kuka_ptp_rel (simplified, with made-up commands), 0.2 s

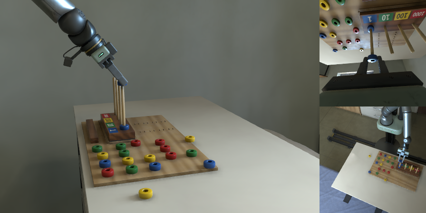R joints -70 32 -33 108 -27 20 70, 526 340 195, 60 -1 -80, 1 100 0, 29. Torso joints 517. Base. Camera 352 -701 371, 26 93 -24, 96 -27 -2

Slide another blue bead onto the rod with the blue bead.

PTP_REL {A1 -0.42, A2 1.58, A3 -0.53, A4 0.49, A5 -0.02, A6 -1.71, A7 1.03}
GRIP(0.0)
